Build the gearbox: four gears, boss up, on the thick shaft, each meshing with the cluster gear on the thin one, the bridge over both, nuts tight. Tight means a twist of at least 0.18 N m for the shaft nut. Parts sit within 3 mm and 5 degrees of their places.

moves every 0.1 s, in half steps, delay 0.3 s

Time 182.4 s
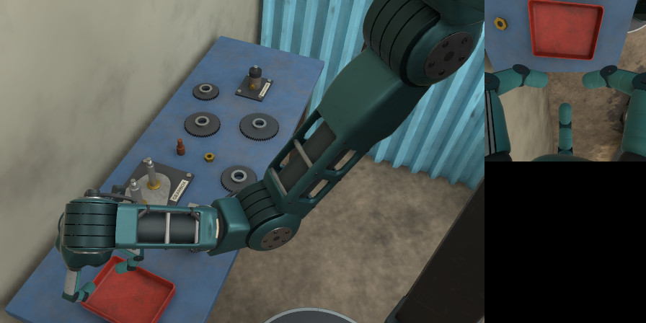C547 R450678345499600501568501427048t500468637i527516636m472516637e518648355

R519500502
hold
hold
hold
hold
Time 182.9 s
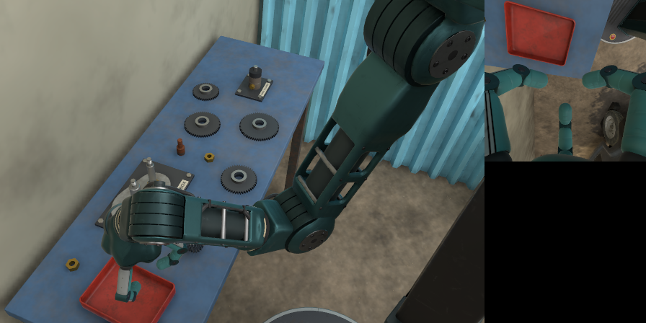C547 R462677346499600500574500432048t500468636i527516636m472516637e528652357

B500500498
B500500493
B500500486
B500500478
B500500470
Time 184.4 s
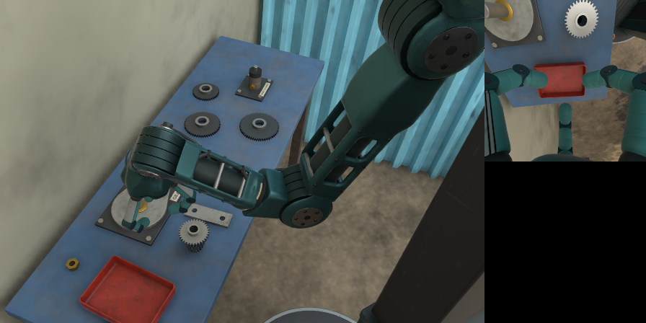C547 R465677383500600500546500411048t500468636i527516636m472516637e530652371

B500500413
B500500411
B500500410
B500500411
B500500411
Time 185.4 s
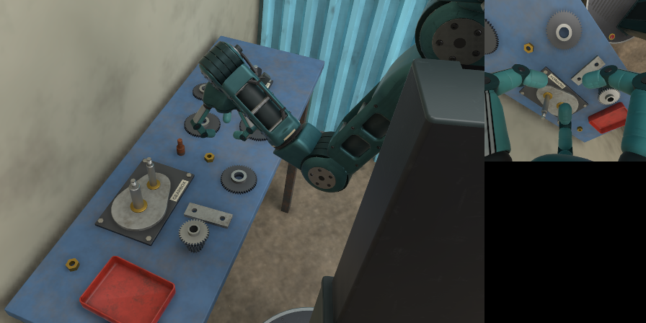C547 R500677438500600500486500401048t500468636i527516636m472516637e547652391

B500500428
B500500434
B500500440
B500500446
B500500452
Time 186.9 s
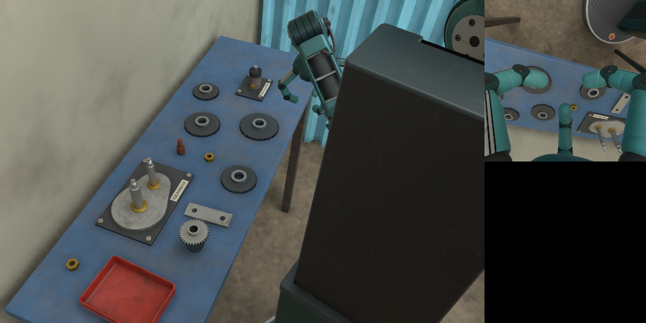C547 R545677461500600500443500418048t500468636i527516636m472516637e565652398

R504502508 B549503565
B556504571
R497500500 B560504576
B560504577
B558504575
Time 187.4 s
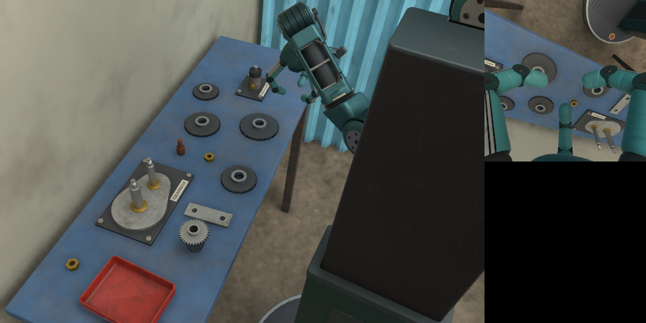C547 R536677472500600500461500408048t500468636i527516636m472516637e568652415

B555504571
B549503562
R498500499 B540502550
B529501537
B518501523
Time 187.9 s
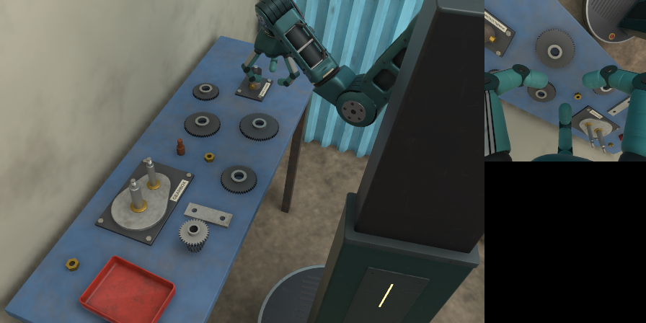C547 R520677485500600500485500401048t500468636i527516636m472516637e567652438

R502498494
hold
R503498497
hold
hold
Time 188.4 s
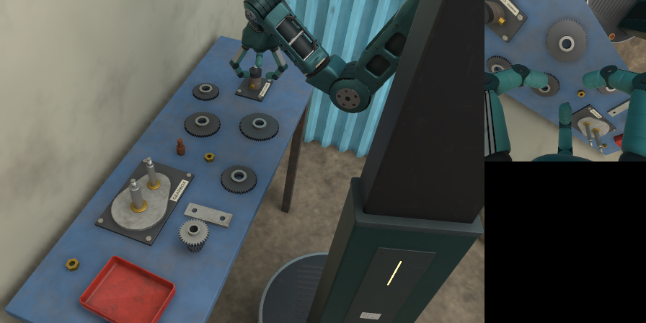C547 R516677488500600500493500400048t500468636i527516636m472516637e565652444

hold
R499506502
R501516498e500516500
R503530497e500532500
R501542498e500544500
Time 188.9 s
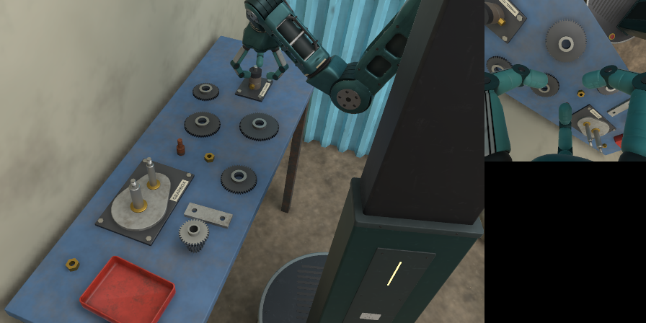C547 R516677489500600500493500400048t500468636i527516636m472516637e566652444

R499552502e504546498
R499556502e504546498
R500548500e501544498
R500542500e500544500
R501540498e500544500
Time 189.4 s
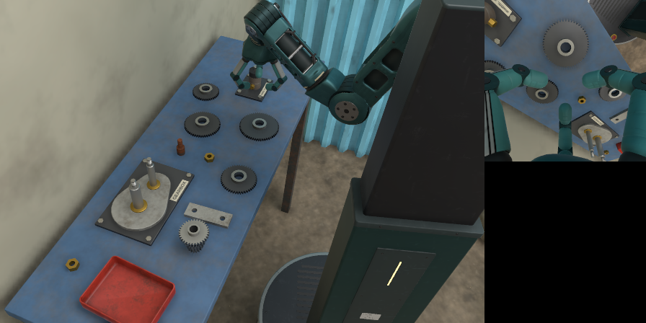C547 R516688488500600500493500400048t500468636i527516636m472516637e566662444

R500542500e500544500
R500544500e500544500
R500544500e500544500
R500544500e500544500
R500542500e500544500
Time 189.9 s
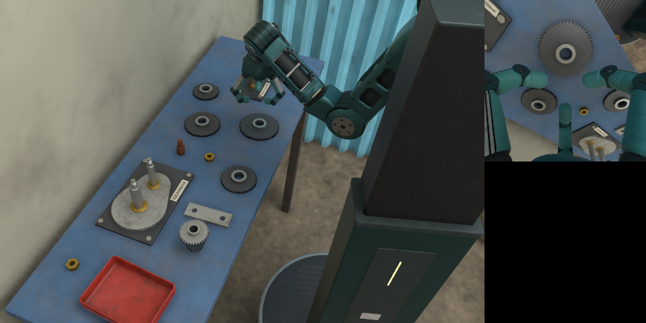C547 R516699488500600500493500400048t500468636i527516636m472516637e566673444

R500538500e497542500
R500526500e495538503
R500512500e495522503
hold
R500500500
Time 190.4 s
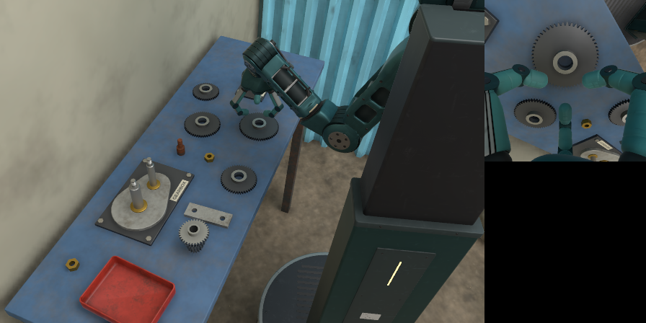C547 R516709488500600500493500400048t500468636i527516636m472516637e566684444

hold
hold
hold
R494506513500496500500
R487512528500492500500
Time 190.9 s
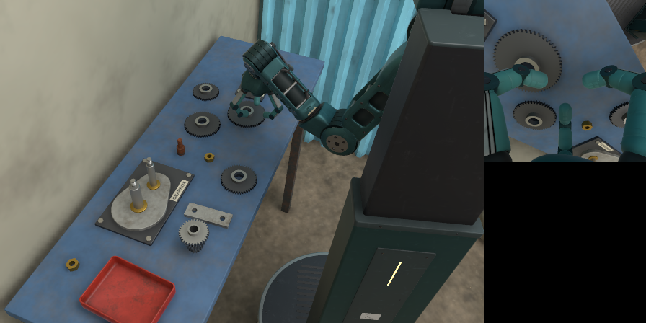C547 R516710488500600500493500400048t500468636i527516636m472516637e565685444

R480522551500484500500
R474528564500480500500
R477526558500484500500
R482518542502490501500
R491508521
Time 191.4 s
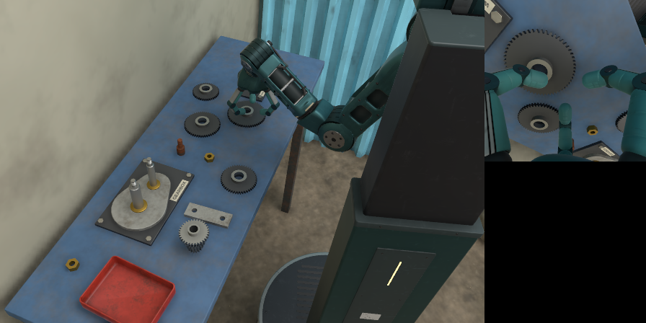C547 R512714497500600500502500400048t500468636i527516636m472516637e563684448

hold
hold
hold
R500516500
R500530500
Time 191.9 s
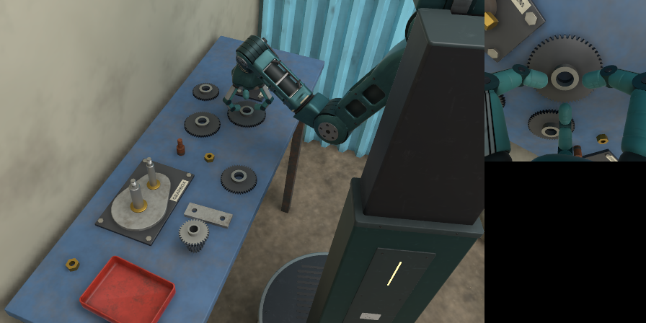C547 R510716502500600500507500400048t500468636i527516636m472516637e562682451

R501538498
R500534500
R500522500
hold
hold
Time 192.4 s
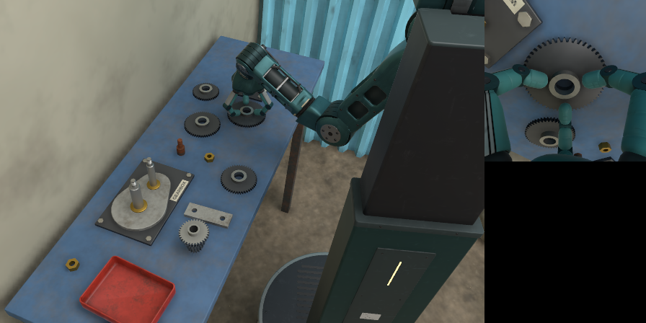C547 R510722502500600500507500400048t500468636i527516636m472516637e564683450

Rt500502500i498499500m502499500
Rt500505500i496498500m504498500
hold
Ri496498500m504498500
Rt500500501i496498500m504498500
Rt500499500m504498500
Ri501500500m504498500
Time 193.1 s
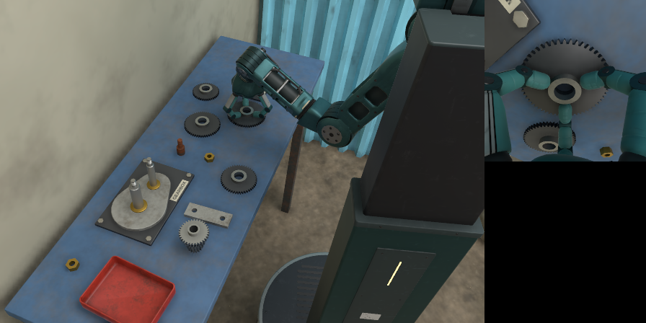C547 R510723503500600500507500400040t500472636i524514636m475514636e564683449

Rt500506497i493496496m507496496
Rt500512494i486492491m514492491
R502502501t500517491i479488486m519489486
Rt500512494i485491490m514492490
Rt500511495i485491491m514492491
Rt500512494i484490490m515491490
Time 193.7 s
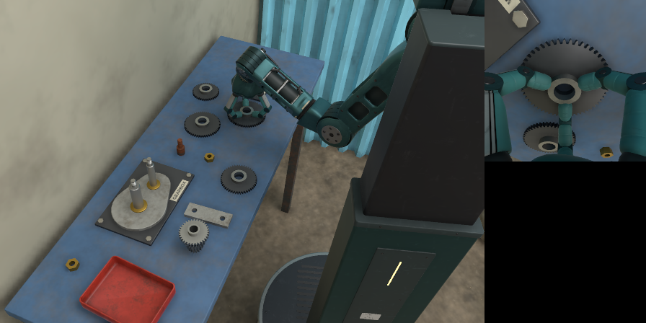C547 R510723502500600500507500400034t500473635i522513635m479512635e564683449

Rt500513493i483490489m516490489
Rt500514493i482489488m517490488
R500496500t500515492i481488487m518489487
R500482497500496500500
R493462492499492502500i481488486
R478436472499486502500
R463420450500482500500
R448424430500478500500
R442438422500478500500
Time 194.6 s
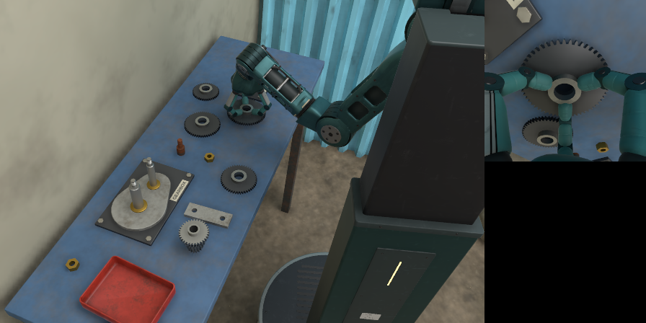C547 R508717500500600500512500401034t500473636i522513636m479512635e563683450

R438450417500478500500
R439452416500478500500
R439454416500478500500
R439454416500478500500
R439454416499478502500
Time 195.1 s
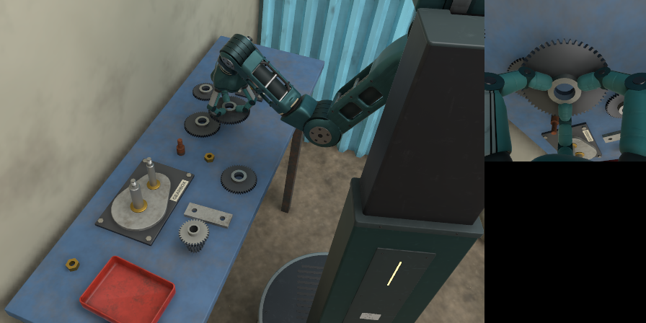C547 R494703481500600500531500405034t500474636i522513636m479512635e552679445

R439454416499478502500
R439454416499478502500
R439454416500478500500
R439454416500478500500
R439454416499478502500
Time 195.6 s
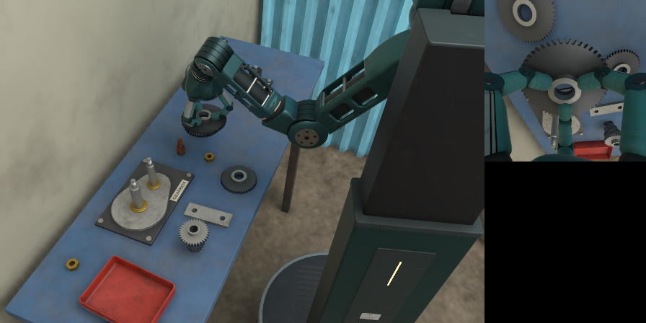C547 R478692459500600500549500413034t500474636i522513636m479512635e540672437

R439454416499478502500
R441454417499478502500
R441452417500478500500
R440454418499478502500
R438462414499478502500
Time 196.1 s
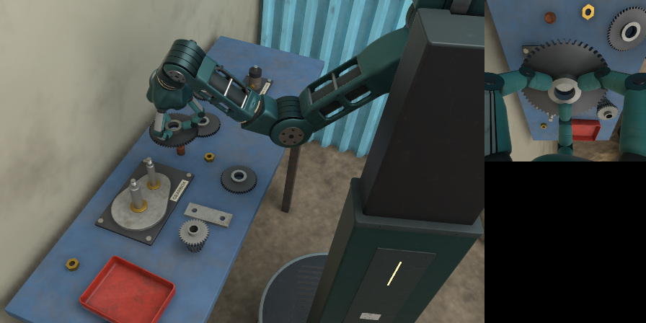C547 R462681438500600500565500424034t500474636i522513636m479512635e528661427

R441476417499478502500i481488485
R453504431499484502500
R466534452500492503500
R481556472i481488485
R492564488i481488485
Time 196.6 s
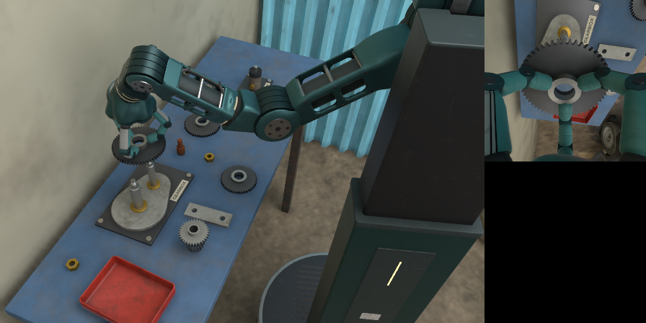C547 R447675417501600500578499437034t500474636i522513636m479512635e519647417

R498570499i481487485
R502568501i481487485
R502558501500500500500i481487485
R502542501i481487485
R502522501i481487485
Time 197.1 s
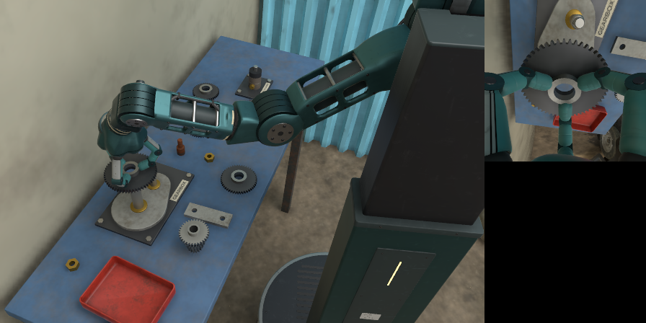C547 R444693413500600500578500438034t500474636i522513636m479512635e521650415

Ri481487485m518489487
Ri481487485
R503494500i481487485
Ri481487485
Ri481487485
R503496497i481487485
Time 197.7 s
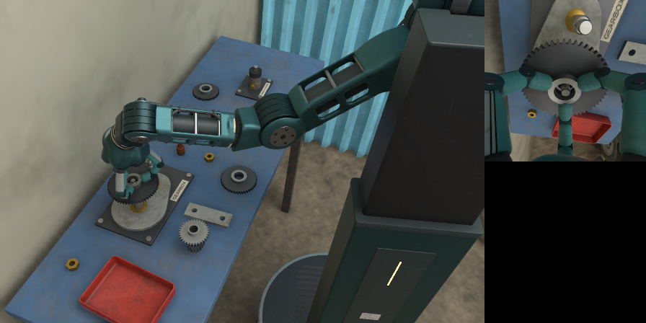C547 R444699413500600500578500438034t500474636i522513636m479512635e522651416

R503504497i481487485
R504514498i481487485
R503532500i481487485
R503548500i481487485
R501558498i481487485
R501558498i481487485
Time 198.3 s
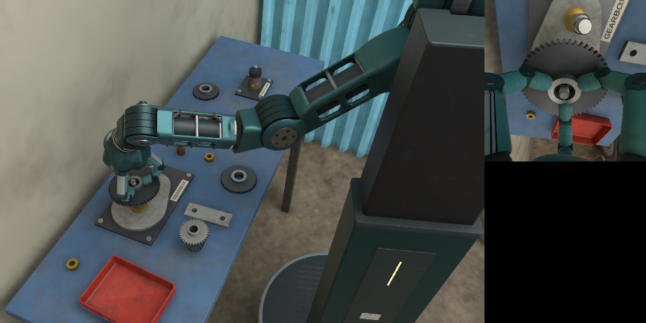C547 R444703413500600500578500438034t500474636i522513636m479512635e523652416

R501548498i481487485
R503536500i481487485
R503518500i481487485
Ri481487485
Ri481487485
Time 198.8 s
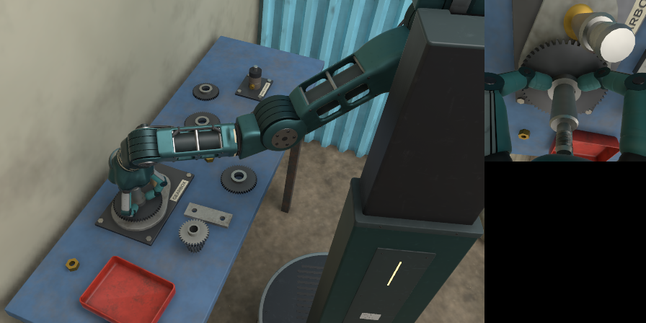C547 R444717413500600500578500438034t500473636i522513636m479512636e523652416

Ri482487485
R501500498t500511493i485490489m514491491
Rt500504498i494496497m505497497
R501498498t500499500i500500501m500500501
Rt500499500i501501500m499501500
R500494500t500498500i502501500m498501500
R502482501t500498499i502501499m498501499
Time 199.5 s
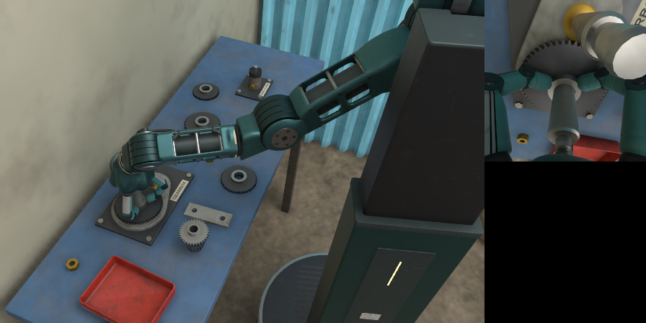C547 R444718413500600500578500438035t500473636i522513636m479512636e522652415

R502464501t500495500i504503499m495503499
R502434501t500497500i504502500m495503500
R502408501
R502392507
R507394516
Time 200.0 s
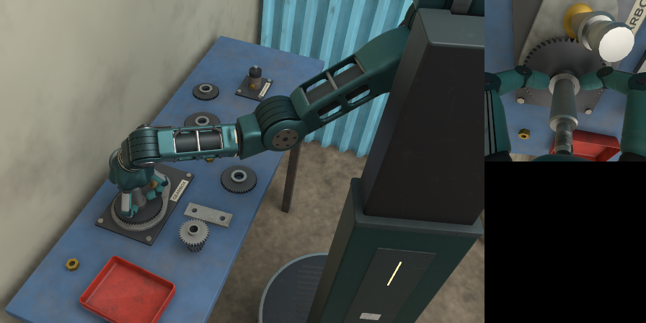C547 R445713413500600500578500438043t500468636i526515636m475515636e523653416

R517410542500506500500
R527434568500512500500
R537466588500518497500
R542492598500522497500
R542512601500524497500
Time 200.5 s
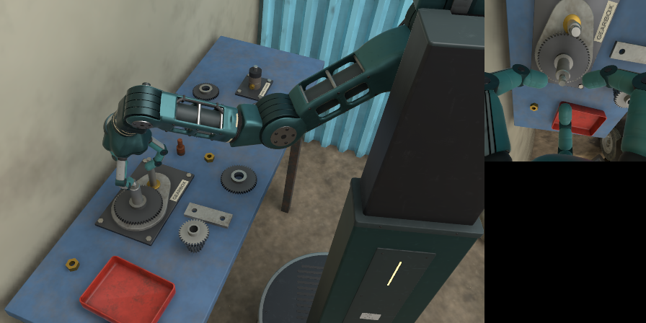C547 R447688418499600500577501436048t500467636i527516636m472516636e523653419

R542520601501524498500
R541526599501524498500
R542530598500524500500
R542536595500524500500
R540540594500524500500
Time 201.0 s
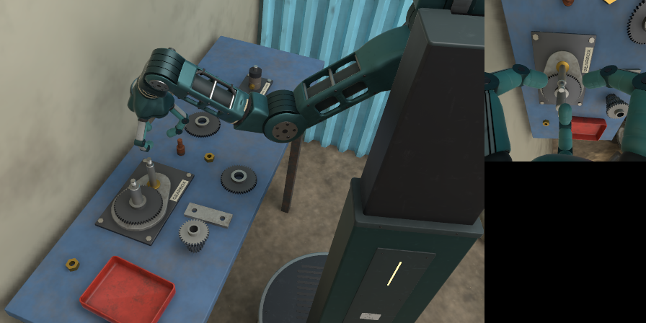C547 R457688443500600500563500422048t500467636i527516636m472516636e528661431

R539546592501524498500
R538550590501524498500
R538554587501524498500
R536556586502524501500
R535556582502522501500
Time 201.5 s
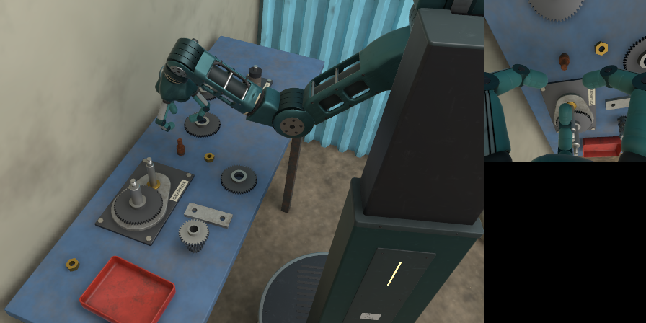C547 R468698467500600499545500411048t500467636i527516636m472516636e535668442

R532554572502518501500
R524546553
R515536532
R504520514500500500500
hold
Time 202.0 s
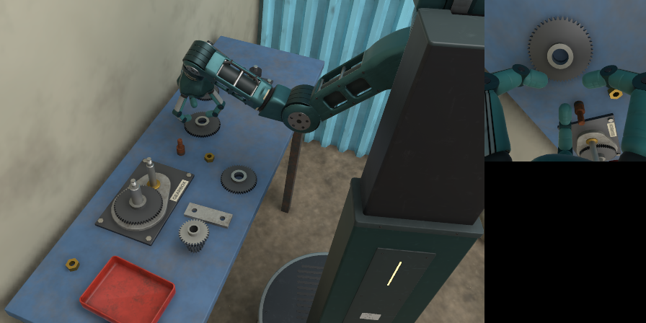C547 R476712488500600500528500404048t500467636i527516636m472516636e542672449

hold
hold
R501514498
R501528496
R501536496
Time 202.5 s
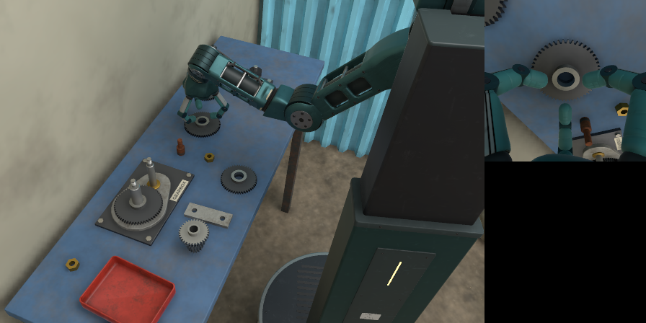C547 R477716490500600500527500404048t500467636i527516636m472516636e543672450

R500534500
R502522501
hold
R500500500
Rt500503500i498499500m502499500
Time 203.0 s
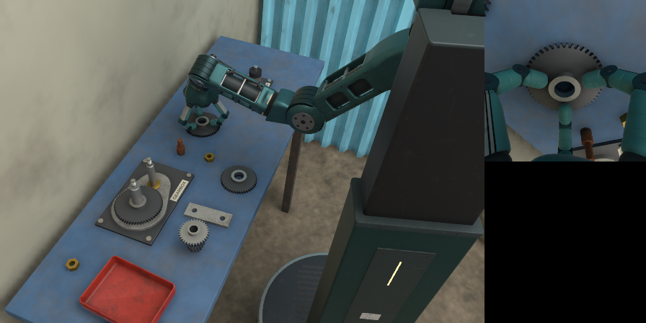C547 R478723490500600499527500404048t500467636i527516636m472516636e544673449

Rt500505500i496498500m504497500
hold
Rt500505500i496498500
Rt500500501i496498500m504498500
Rt500499500i496498500
Ri501500500m504498500
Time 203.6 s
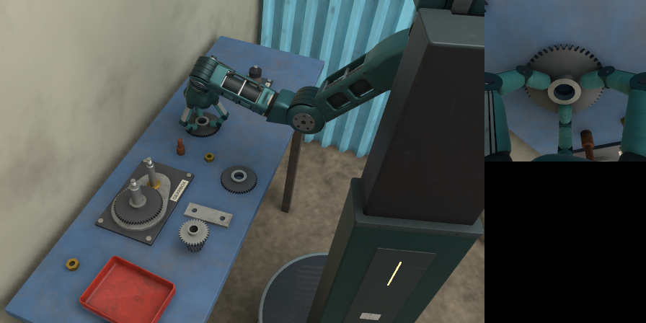C547 R478723490500600500527500404040t500472636i524514636m475514636e544673449

Rt500506497i493496496m506496496
Rt500512494i485492490m514492490
Rt500513494i484491490m515491490
Rt500510495i486492491m513492492
R500498500
hold
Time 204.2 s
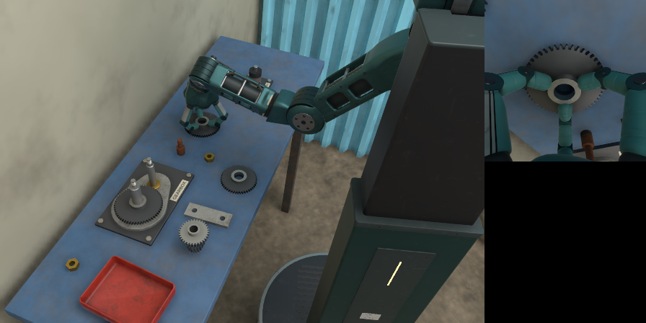C547 R478723490500600500527500404034t500473635i522512635m478512635e544673449

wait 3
R500496500
hold
hold
R500478500500498500500
R498456496500494500500
R489426481502488501500t500511494i485492491m514492491
R484408462500484500500t500512493i484491490m515492490
R476408440500482500500t500513492i482490488m517491488
R469420424500480500500t500515491i480489486m519490487
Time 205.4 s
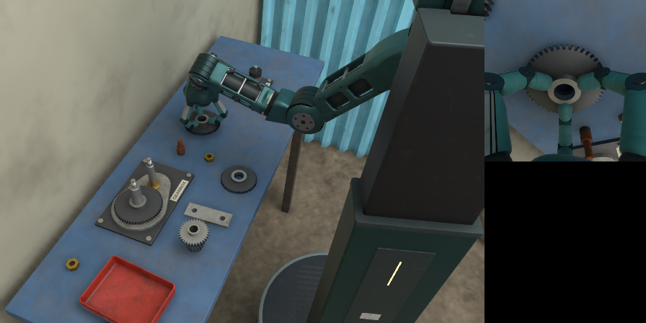C547 R477718490500600500530500405034t500474636i522512635m479512635e543672449

R462436413500480500500i480489486
R460444409500480500500i480489486m519490487
R460448406498482499500i480490486m519490487
R460448406498482499500
R461448408500482500500
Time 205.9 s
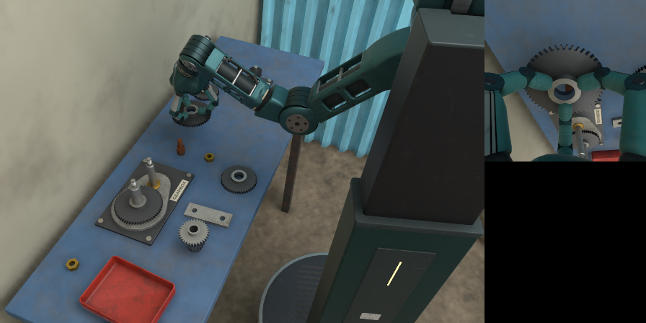C547 R470699472499600500545500411034t500474636i521512636m479512635e536668442

R463450406500480500500
R461448405500480500500
R460448406499482502500
R461448408499482502500
R463450406500482500500
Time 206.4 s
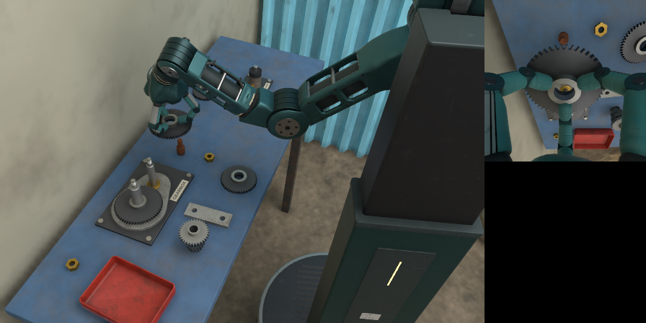C547 R460687448500600500560500420034t500474636i521512636m479512635e527660431

R461456405500482500500
R460468406499482502500
R467498423499486502500i480490486m519490487
R478528441i480490486m519490487
R488554467500498500500i480490486m519490487
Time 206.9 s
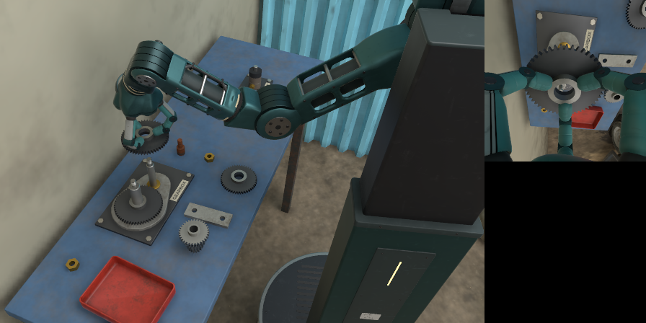C547 R449675424500600500572500430034t500474636i521512636m479512635e519647419

R494564485i480490486m519490487
R500570497i480490486m519490487
R503568500499500502500i480490486m519490487
R502558501i480490486m519490487
R502544501i480490486m519490487
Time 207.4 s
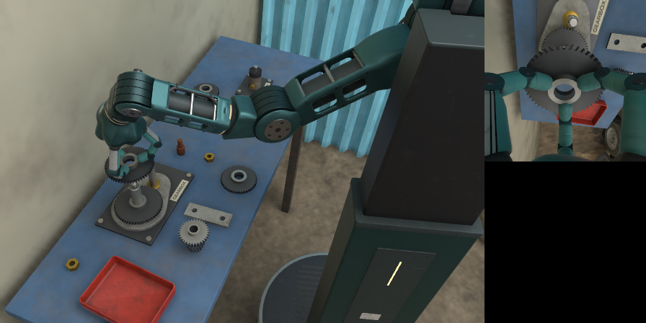C547 R444686413501600500575500434034t500474636i521512636m479512635e520648415

R502522501i480490486m519490487
R503506500i480490486m519490487
Ri480490486m519490487
Ri480490486m519490487
Ri480490486m519491487
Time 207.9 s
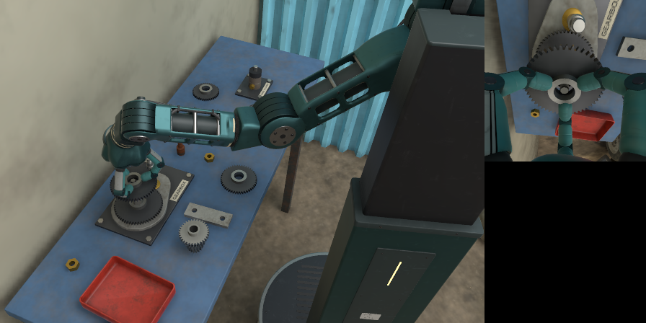C547 R444698413500600500575500434034t500474636i521512636m479512636e522651415

R500496500i480491486m519491487
R498498499i480491486m519491487
R500506500i480491486m519491487
R501518498i480491486m519491487
R503540500i480491486m519491487
R500554500i480491486m519491488
R502556501i479491486m519491488
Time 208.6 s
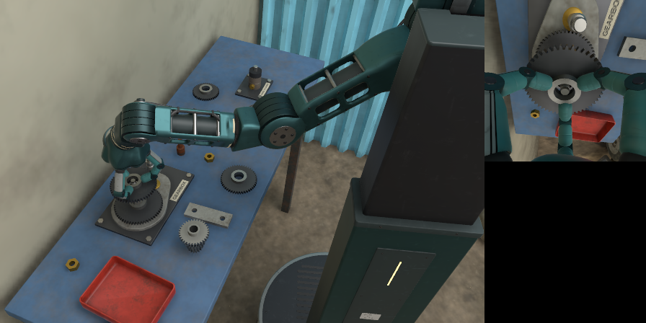C547 R444700413500600500575500434034t500474636i521512636m479512635e522651415

R500544500i479491486m519491488
R501524498i479491486m519491487
R501506498i479491486m519491487
Ri479491486m519491487
Ri479491486m519491487
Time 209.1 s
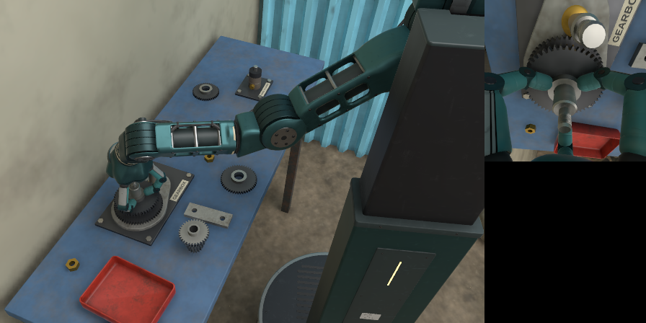C547 R444713413500600500575500434034t500474636i521512636m479512636e522652415

R500500500t500512493i484493490m515493491
R500498500t500504498i494497497m506497497
Rt500499500i500500501m500500501
R500496500t500498500i501501500m499501500
R502494501t500498500i501501500m498501500
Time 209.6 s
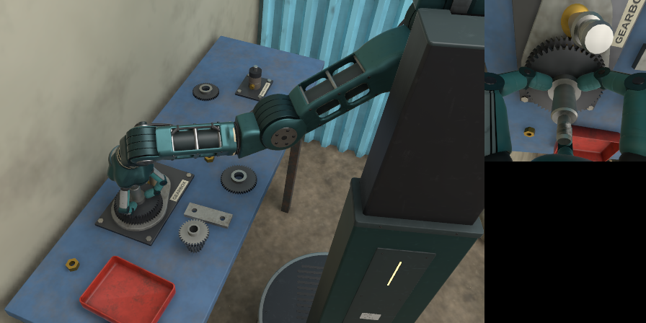C547 R444713413500600500575500434034t500474636i522512636m479512636e522651415

R502480501t500498499i502501499m498501499
R502462501t500495500i504503499m495503499
R506432502t500497500m496503500
R516410505
R539410516500502500500i502501501
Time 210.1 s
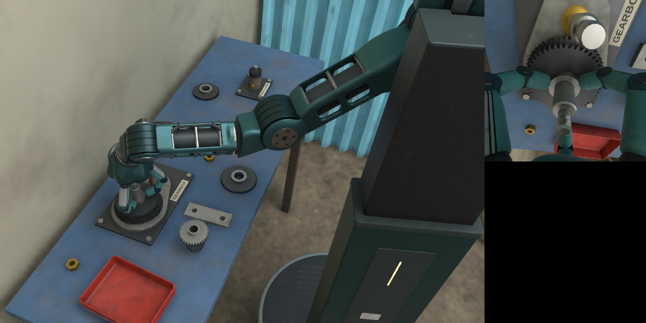C547 R444709413500600500575500434041t500470636i524514636m476514636e522652415

R564428528501506498500
R588462540500510497500
R600492544500512497500
R605520545500514497500
R600532544501514498500
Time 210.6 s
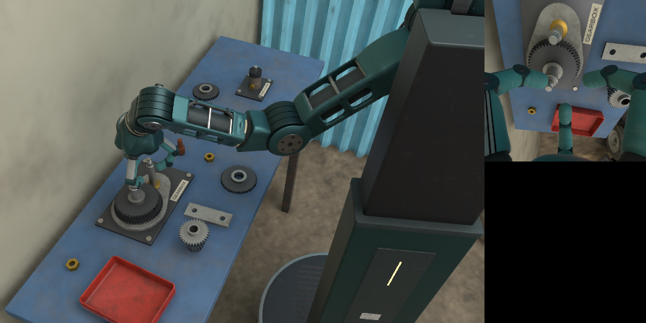C547 R456690418499600500573501431048t500468636i528516637m472516636e528660418

R599544543500514497500
R594552542500514497500
R591560540500514497500
R587562539501512498500
R585564538501512498500
